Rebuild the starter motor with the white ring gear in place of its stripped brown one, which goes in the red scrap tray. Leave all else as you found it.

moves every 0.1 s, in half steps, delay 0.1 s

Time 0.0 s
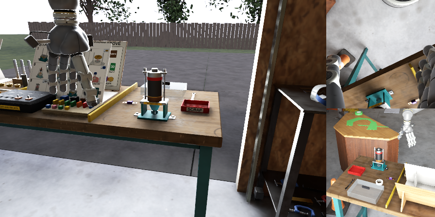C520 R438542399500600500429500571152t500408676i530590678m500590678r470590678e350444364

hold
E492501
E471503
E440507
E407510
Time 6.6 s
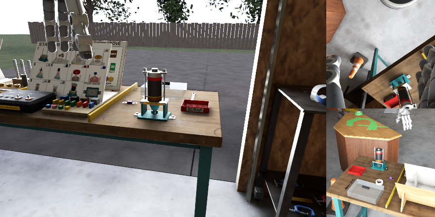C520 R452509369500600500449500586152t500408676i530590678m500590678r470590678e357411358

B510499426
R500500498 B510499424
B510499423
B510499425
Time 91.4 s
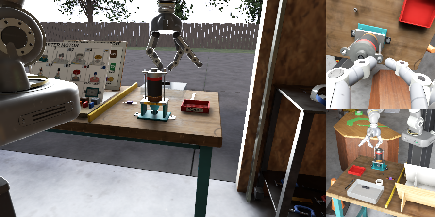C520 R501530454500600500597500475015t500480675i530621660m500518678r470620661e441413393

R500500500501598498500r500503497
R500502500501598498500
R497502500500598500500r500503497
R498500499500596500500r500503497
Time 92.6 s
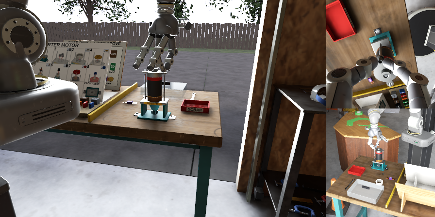C520 R501531454500600500443500418006t500484675i530621660m500513678r470619662e438412395

R502500501500496500500i500492506r500492506
R502500501500468500500i500492506r500494504
R502500501500430500500i500492506m500489495r500495504
R502500501500408500500i500492505r500493504
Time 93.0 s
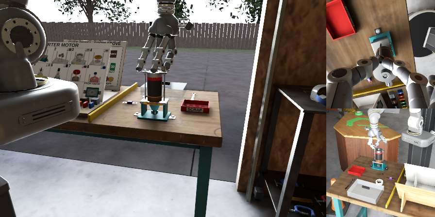C520 R501531454500600500459500409005t500485675i530613666m500513678r470611668e439413395

R502502501500402500500t500506498i500492505r500494504
R502502501500402500500i500492505m500490496
R500500500500402500500i500492504r500495502
R500500500500402500500t500506497m500489495r500498501
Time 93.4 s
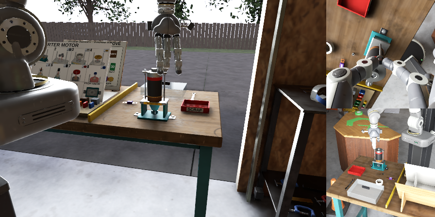C520 R501531454500600500541500409005t500485675i530602673m500513677r470604673e440413394

R502502501500402500500t500507497r500498501
R502502501500402500500i500496502m500489496r500496502
R500500500500402500500t500508497i500496502m500488496r500496502
R501500498500402500500
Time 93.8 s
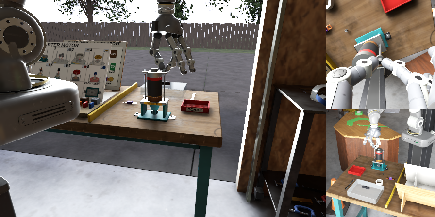C520 R501531454500600500593500462004t500485675i530596676m500512677r470600675e441413393

R503502500500402500500m500488495r500497501
R502502501500402500500m500489495
R502502501500402500500t500507497m500490496
R503502500500402500500m500491496r500498501e513502490
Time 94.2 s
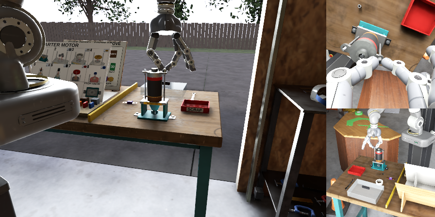C520 R501531454500600500593500536004t500484675i530595676m500512677r470596676e442413391

R503502500500402500500
R503502500500402500500m500492497
R502502501500402500500m500491496r500499500
R503502500500402500500t500508497
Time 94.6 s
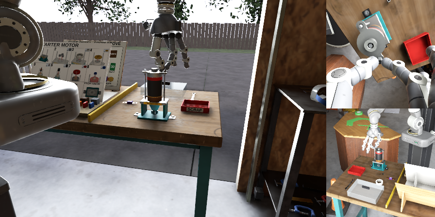C520 R501531454500600500543500590004t500484675i530595676m500512677r470595676e444413389

R503502500500402500500
R502502501500402500500
R502502501500402500500t500509497m500490496
R503502500500404500500
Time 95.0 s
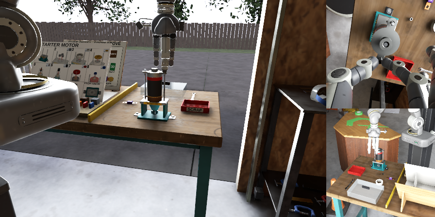C520 R500531454500600500468500595004t500484675i530595676m500512677r470594676e446413388

R503502500500404500500
R502502501500402500500
R502502501500402500500
R502502501500402500500
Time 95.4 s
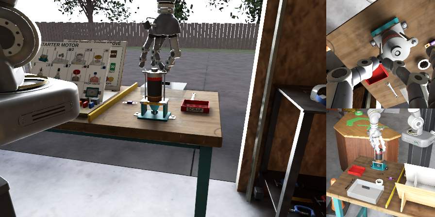C520 R501531454500600500417500556004t500485675i530595676m500513677r470594676e447413387

R502502501500412500500t500505498m500492497
R502500501500448500500t500501499m500498499
R502498501500492500500t500499500m500501500
R500498503501544498500t500497500m500501500
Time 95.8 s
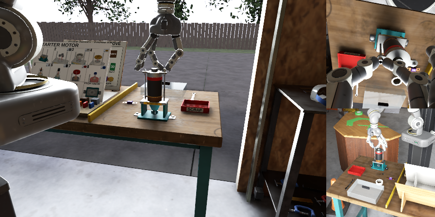C520 R501530454500600500400500508006t500485675i530595676m500514678r470594676e448413386

R500498503501584498500t500496500m500502499
R500500500500598500500t500496500m500502499
R500500500500598500500i500504498m500503500r500504498
R500500500500598500500i500516491r500515492
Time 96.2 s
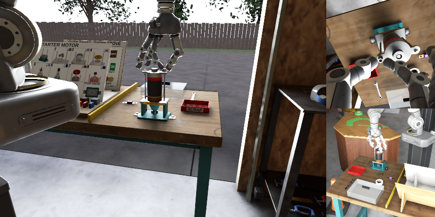C520 R501530454500600500423500564012t500481675i530595676m500516677r470595676e446413387

R500498500500598500500t500498501i500522487m500502501r500520489
R500498500500598500500i500519488r500519488
R500500500500598500500i500514490r500514490
R500500500500598500500i500509493m500501500r500510492
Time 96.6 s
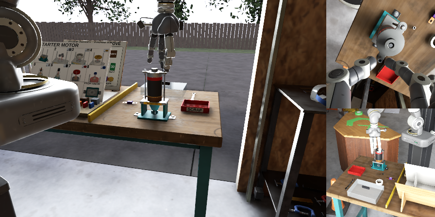C520 R501530454500600500498500600016t500479676i530619662m500518678r470617663e444413389

R502500501500598500500r500507494
R503500500500598500500i500503497
R501500498500598500500
R500500500500598500500r500501499
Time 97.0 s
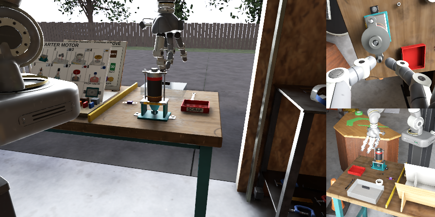C520 R501530454500600500560500580016t500479676i530623659m500519678r470624658e443413391

R500500500500598500500i500503497e498500499
R500500500500598500500i500504496
R501500498501598498500
R498500499501596498500
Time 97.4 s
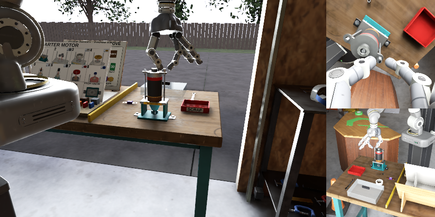C520 R501530454500600499599500516017t500479676i530622660m500519678r470624657e442413391

R497500500500596500500i500503497
R497500500500598500500
R499502502500598500500t500498500
R498500499500598500500
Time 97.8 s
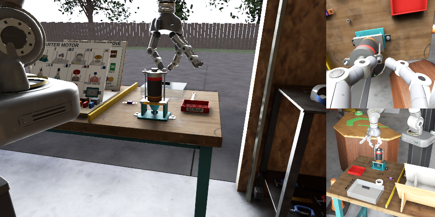C520 R501530454500600500583500444016t500480676i530621660m500519678r470624657e441413392

R498500499500598500500t500499500i500503497
R500500500500598500500
R500500500500598500500
R500500500500598500500t500502500i500504496m500498500
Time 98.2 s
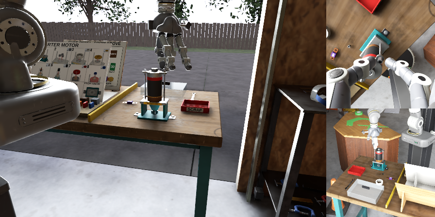C520 R501530454499600500512500401017t500479676i530620661m500519678r470624657e439413394

R498502499500596500500t500505500m500495500
R498504499498598499500
R499506502498576499500t500505500m500495500
R499504502500534500500t500502499m500497499r500500501
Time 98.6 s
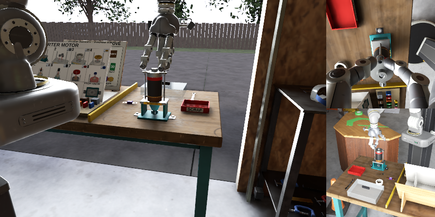C520 R501531454500600500446500416009t500483676i530620662m500515678r470624657e438413395

R500500500t500504498i500502498m500492497r500496503
Rt500507497i500498501m500486494r500493506
Rt500508497i500495504m500486494r500493506
R502500501500478500500t500508497i500494504m500486494r500492506
